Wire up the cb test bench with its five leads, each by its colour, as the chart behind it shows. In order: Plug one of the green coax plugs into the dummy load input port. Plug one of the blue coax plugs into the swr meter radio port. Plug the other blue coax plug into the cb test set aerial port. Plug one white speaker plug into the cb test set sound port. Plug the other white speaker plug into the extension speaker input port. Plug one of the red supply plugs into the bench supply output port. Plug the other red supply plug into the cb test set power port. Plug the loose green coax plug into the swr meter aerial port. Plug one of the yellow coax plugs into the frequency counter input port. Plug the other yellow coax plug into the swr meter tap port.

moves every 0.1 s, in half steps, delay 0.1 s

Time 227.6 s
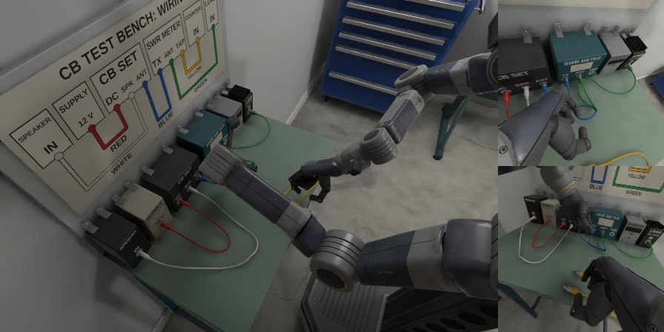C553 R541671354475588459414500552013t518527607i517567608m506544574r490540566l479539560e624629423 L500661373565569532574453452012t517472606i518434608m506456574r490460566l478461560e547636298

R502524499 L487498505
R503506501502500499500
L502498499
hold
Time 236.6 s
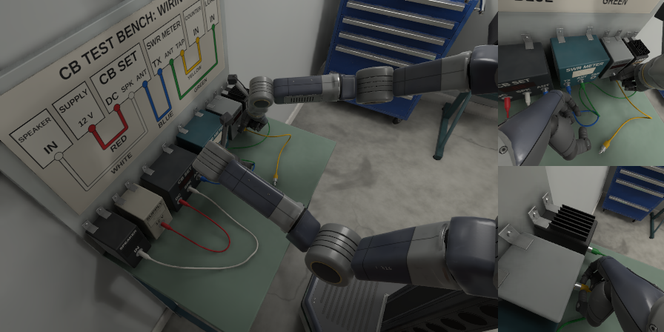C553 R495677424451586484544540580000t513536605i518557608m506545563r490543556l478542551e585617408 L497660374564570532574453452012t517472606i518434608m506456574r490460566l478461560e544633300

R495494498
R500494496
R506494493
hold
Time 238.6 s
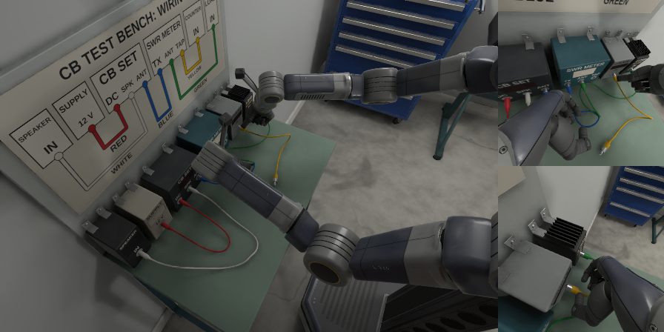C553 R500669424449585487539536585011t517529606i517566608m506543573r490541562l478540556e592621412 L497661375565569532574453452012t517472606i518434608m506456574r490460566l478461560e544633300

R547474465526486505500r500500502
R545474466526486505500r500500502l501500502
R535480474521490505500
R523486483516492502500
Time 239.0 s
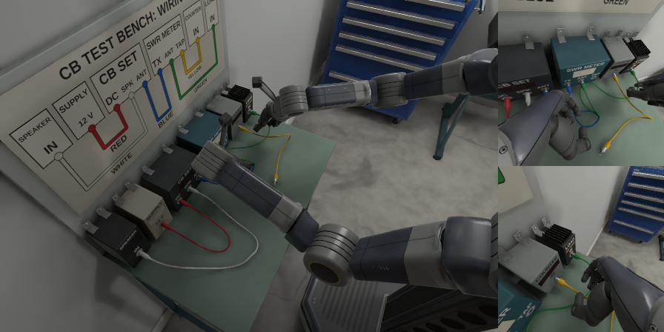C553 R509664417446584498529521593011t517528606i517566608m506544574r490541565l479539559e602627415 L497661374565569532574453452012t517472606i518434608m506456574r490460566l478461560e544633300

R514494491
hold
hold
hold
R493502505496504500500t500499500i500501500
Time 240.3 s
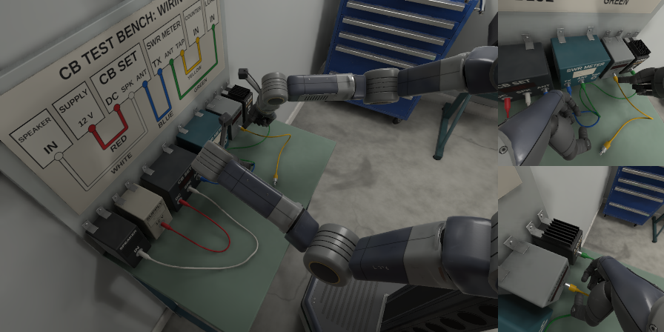C553 R500669423447584487541539583012t517528606i517567608m506544574r490541565l479539559e593622413 L497661375564569532574453452012t517472606i518434608m506456574r490460566l478461560e544633300

hold
hold
R504498499
R501500497
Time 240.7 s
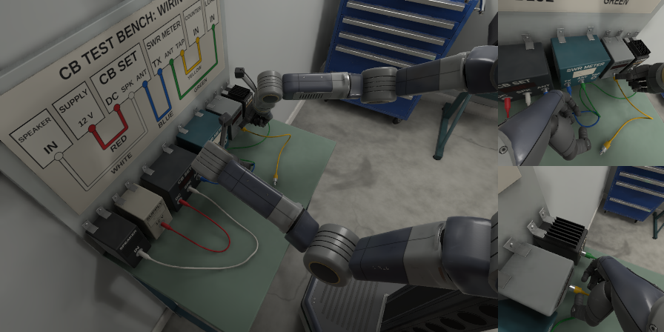C553 R498671424447584485542541581012t517528606i517567608m506544574r490541565l479539559e592621412 L497661374565569532574453452012t517472606i518434608m506456574r490460566l478461560e544633300

R499510496
R493520494
R492524490
R493520492
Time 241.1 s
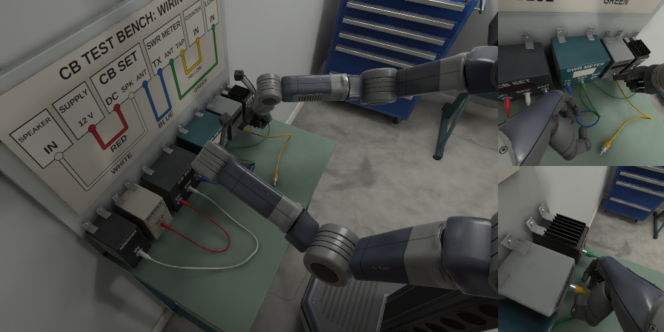C553 R497673424447584486542540581012t517528606i517567608m506544574r490541565l479539559e591621411 L497661375565569532574453452012t517472606i518434608m506456574r490460566l478461560e544633300

R498512494
hold
R502498499500502500500
Rt500504500i500496500
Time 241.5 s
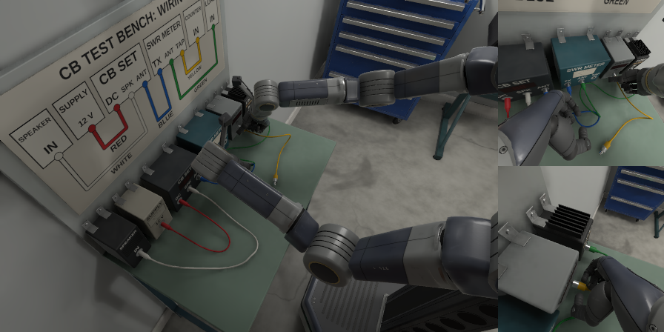C553 R496676423447584486542540581012t517528606i517567608m506544574r490541565l479539559e590621410 L497661374565569532574453452012t517472606i518434608m506456574r490460566l478461560e544633300

Rt500505500i500495500
hold
Ri501495500
R504498499i501495500
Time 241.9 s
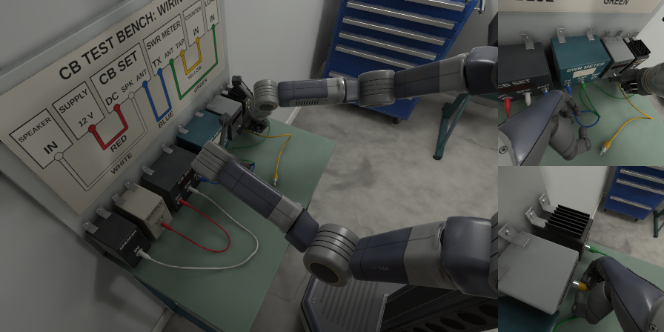C553 R495676423447584486542540581006t517532606i518563608m506544574r490541565l479539559e589621410 L497661374565569532574453452012t517472606i518434608m506456574r490460566l478461560e544633300

Rt500501500i500500499
Rt501502500i500501499
Rt500503500
Rt500504500
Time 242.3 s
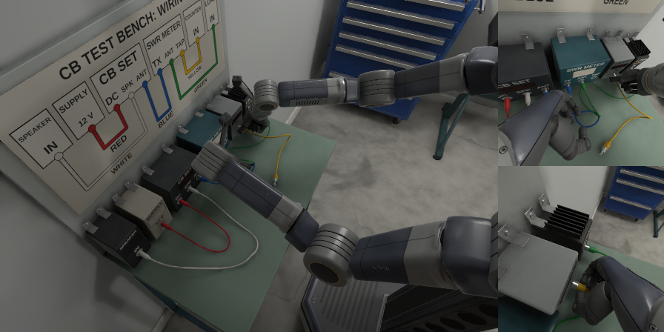C553 R496676423447584486542540581004t517533606i518561607m506544574r490541565l479539559e589621410 L497661375565569532574453452012t517472606i518434608m506456574r490460566l478461560e544633300

Rt500502500
Rt501507496i501492496m500500499r500500499l500500499
Rt502515490i503483491m500500497r500500497l500500497
Rt504522485i505478486
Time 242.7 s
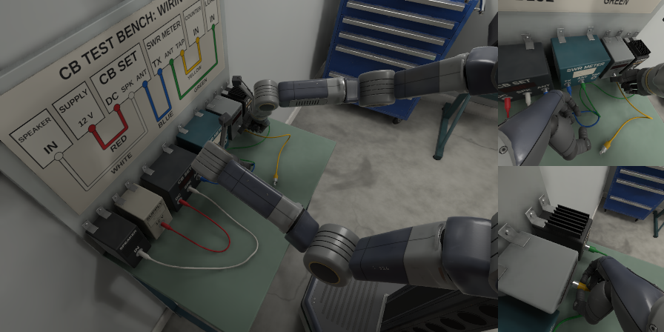C553 R496676423447584486542540581001t517536606i518561607m506544574r490541565l479539559e589621410 L497661374565569532574453452012t517472606i518434608m506456574r490460566l478461560e544633300

Rt503521486m500500497r500500497
Rt503522485m500500497r500500497l501501498
Ri505479485m500500497l501501498
Rm500500497r500500497l501501498
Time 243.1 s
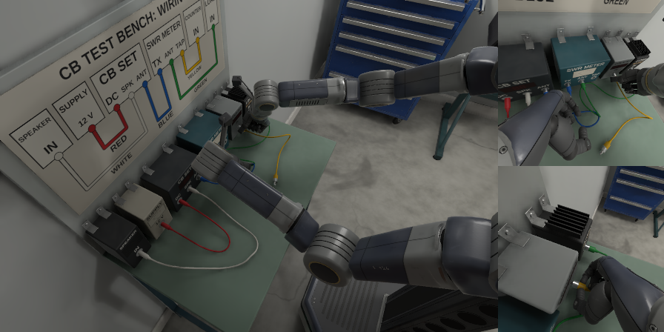C553 R496676423447584486542540581000t517537606i518560607m506544570r490541562l479540556e589621410 L497661374565569532574453452012t517472606i518434608m506456574r490460566l478461560e544633300

Rm500500497l500500498
Rm500500497r500501497l500500498
hold
Ri505478484m500500497r499501498l500501498
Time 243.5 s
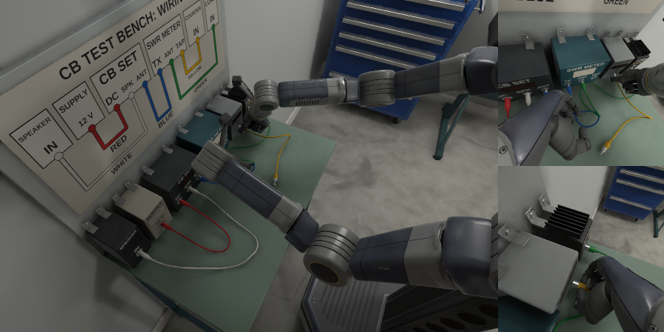C553 R496676423447584486542540581000t517537606i518560608m507544566r490541559l479540553e589621410 L497661374565569532574453452012t517472606i518434608m506456574r490460566l478461560e544633300

hold
hold
R500498500m500501499r500501499l500501499
R497496499
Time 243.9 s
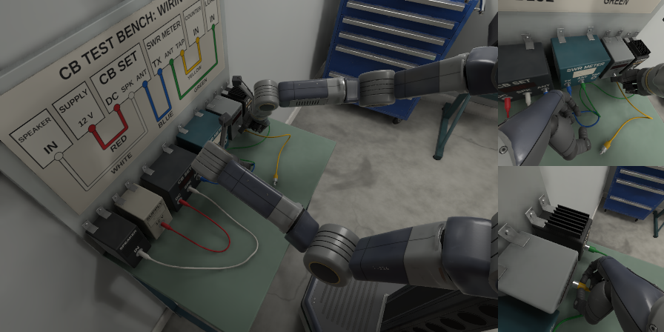C553 R496676423447584486542540581000t517537606i518560608m507544563r490542557l478541552e589621410 L497661374565569532574453452012t517472606i518434608m506456574r490460566l478461560e544633300

R494496500
R490494502
R486494503
R484494504
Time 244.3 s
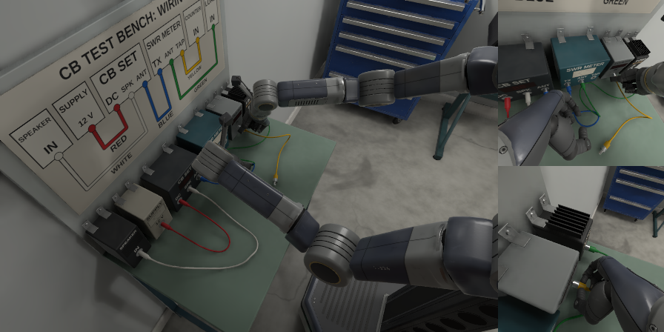C553 R495676423447584486543540581000t517538606i518560608m507545563r490542556l478542551e588620409 L497660374564569532574453452012t517472606i518434608m506456574r490460566l478461560e544633300

R482494505t504520486
R482494505
hold
hold
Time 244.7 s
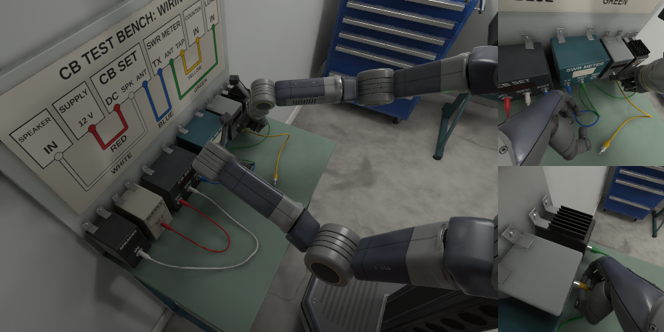C553 R494676423448584486543540581000t516538605i518560608m507545563r490542556l478542551e587619408 L497660374564569532574453452012t517472606i518434608m506456574r490460566l478461560e544633300

hold
R492496501
R497496499
R503498497
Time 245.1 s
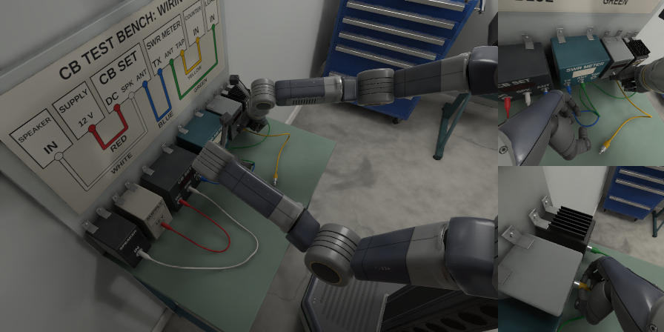C553 R494676423447584486543540581000t516538605i518560608m507545563r490542556l478542551e587619408 L497660374564569532574453452012t517472606i518434608m506456574r490460566l478461560e544633300

R507498495
hold
hold
hold
hold
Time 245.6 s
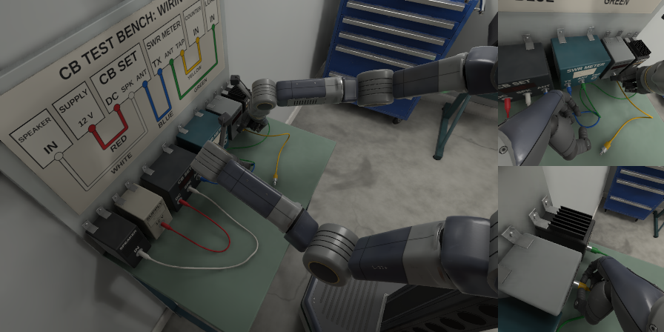C553 R494676423447584486543540581000t517538605i518560608m507545563r490542556l478542551e588620409 L497661375564569532574453452012t517472606i518434608m506456574r490460566l478461560e544633300

R501498497t502511493i503488493
R499496498t499500500i500499500
Rt499498500i499501500
Rt499497501i498502500
Rt500496500i499503499
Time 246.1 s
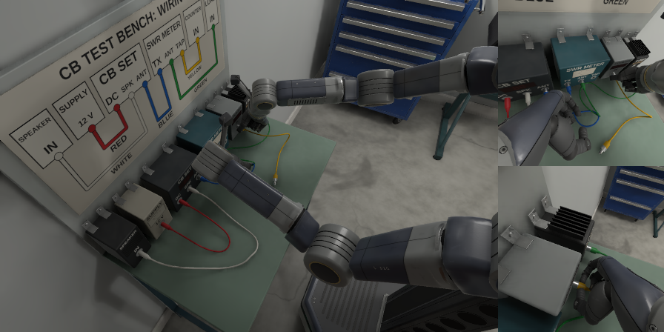C553 R495676423447584486543540581001t517537606i519561608m507545563r490542556l478542551e588620409 L497661374564569532574453452012t517472606i518434608m506456574r490460566l478461560e544634300

R501496497t500494500i499504499m500499503r500499502l500499501
R509484501i499504499m500499506r500497503l501498505
R517472504t500496501i499503500r500498506l500499503
R523468500505496502500i500500501m500500506r500499504l501498505e518502519
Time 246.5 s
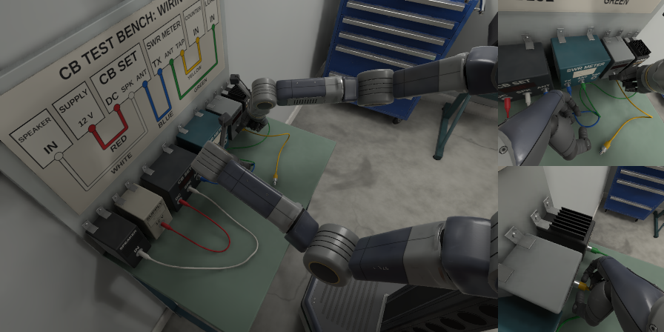C553 R495674423447584486542540581008t517531606i517566607m507544566r490541558l478541552e589620410 L497661374565569532574453452012t517472606i518434608m506456574r490460566l478461560e544633300

R529470493511494502500t501499500i500499500m500500506r500500503l500499504
R536474482519490504500t501499500r500500502
R541474472524488506500i500499500r500500502
R545474466526486505500r500500502l501500501
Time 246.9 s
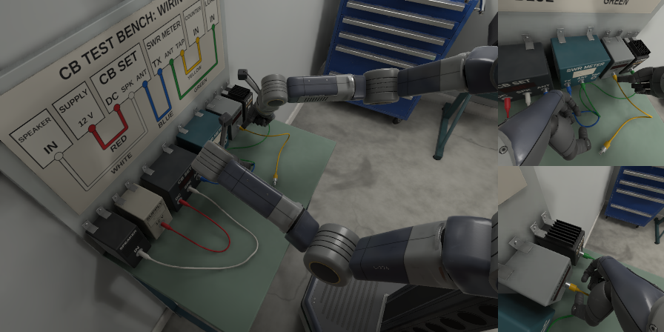C553 R500668422446584490538534586010t517529606i517566608m507543573r490540563l478539558e595623413 L497661375565569532574453452012t517472606i518434608m506456574r490460566l478461560e544633300

R545474466526486505500r500500502l501500501
R537480473521488505500r500500502e528514506
R525486482514492503500
R512492493507496502500
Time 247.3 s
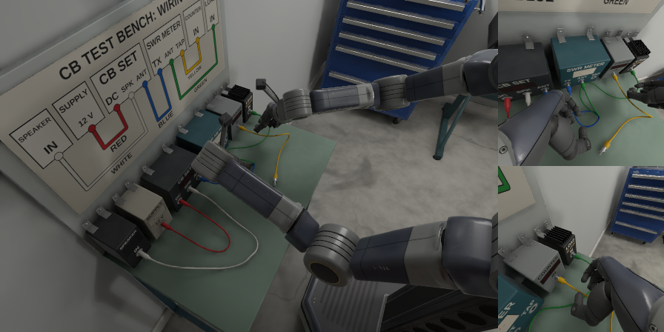C553 R509663416443582500528519594010t517529606i517565608m507544574r490540565l479539559e604628415 L497661374565569532574453452012t517472606i518434608m506456574r490460566l478461560e544633300

R505498496
hold
hold
R504496494503492501500t500499500i500501500
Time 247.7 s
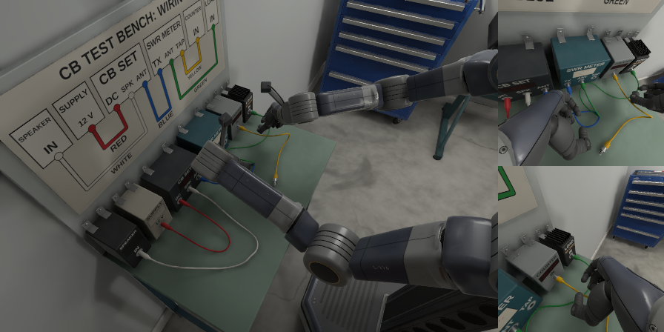C553 R511662415442582501526517595010t517529606i517565608m507544574r490540566l479539559e605629415 L497661375565569532574453452012t517472606i518434608m506456574r490460566l478461560e544633300

R506494489503484503500
R509496484503476507500
R511498479504470511500t500499500
R513500478505468513500e555516509
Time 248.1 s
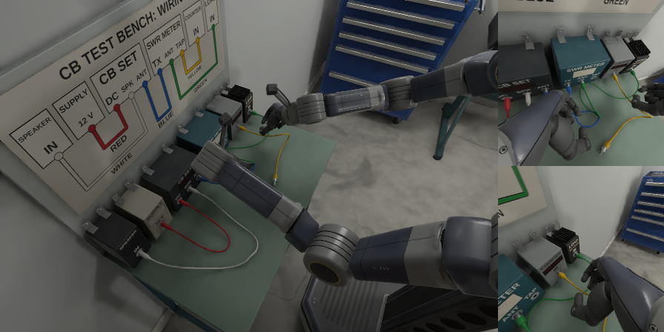C553 R512661412440580495512515598012t517528606i517566608m507544574r490540566l479539559e610630416 L497661374565569532574453452012t517472606i518434608m506456574r490460566l478461560e544633300

R512502476504466516500e559514508
R512502476502466516500e562514504
R512502474502466516500e559510503
R512504474501466515500e555504505
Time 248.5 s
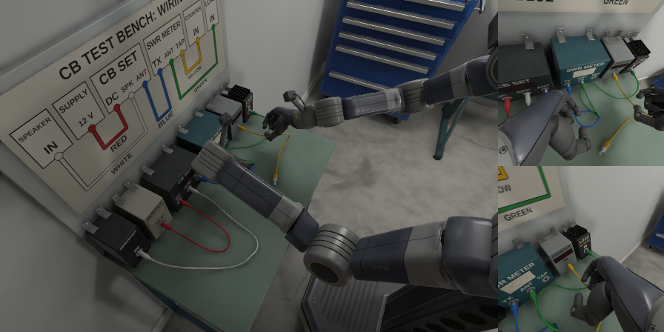C553 R514662407434572481485513598012t517527606i517566608m507544574r490540566l479539559e623634417 L497661375565569532574453452012t517472606i518434608m506456574r490460566l478461560e544633300

R512506474501466513500e551498511
R512506476499464509500
R512506476500462506500
R512506476501462504500
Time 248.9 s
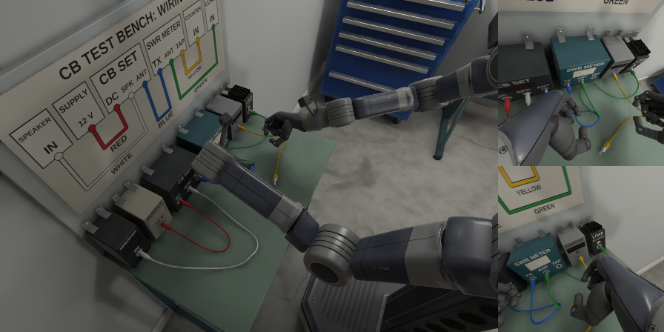C553 R516663401435567463459510591012t517527606i517566608m507544574r490540566l479539559e634634419 L497661374565569532574453452012t517472606i518434608m506456574r490460566l478461560e544633300

R512506474504464500500e508456544
R512508474506464500500e496446551
R510508475507464497500e486440553
R510508477509464495500
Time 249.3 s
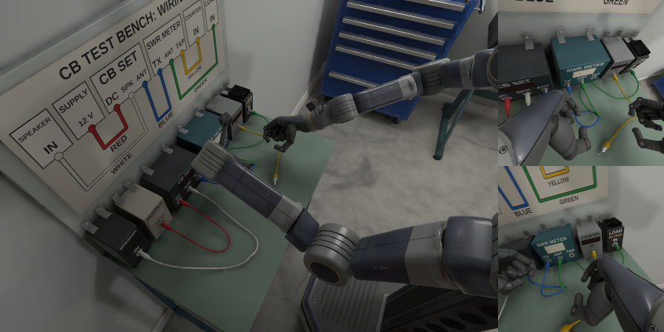C553 R519665395447568449435507576012t517527606i517566608m507544574r490540566l479539559e637625428 L497661375564569532574453452012t517472606i518434608m506456574r490460566l478461560e544633300

R510508477511466494500
R510510477514466492500
R510510475516466492500
R509510477516468492500
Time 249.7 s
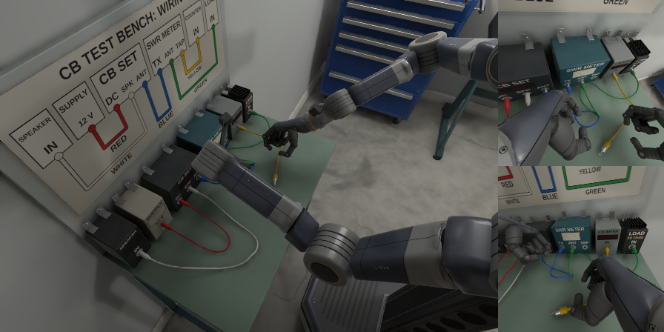C553 R521667391463574444420504560012t517527606i517566608m507544574r490540566l479539559e630611437 L497661375564569532574453452012t517472606i518434608m506456574r490460566l478461560e544633300

R509512477517468494500
R509512477519468495500e438430511
R509514477519468495500
R508516476518468495500
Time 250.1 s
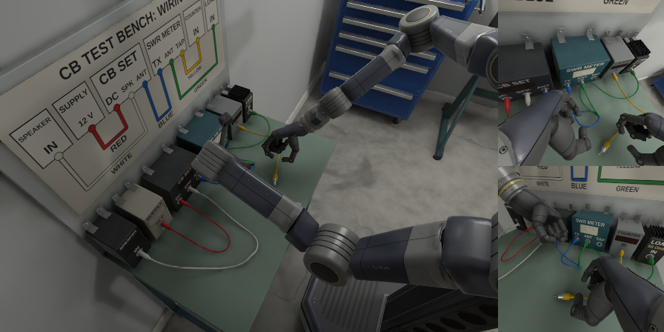C553 R524670386480583448408502539012t517527606i517566608m507544574r490540566l479539559e619596442 L497661375564569532574453452012t517472606i518434608m506456574r490460566l478461560e544633300

R509518477515470499500
R508516482511476500500
R506514489506484500500
R504508494503492501500
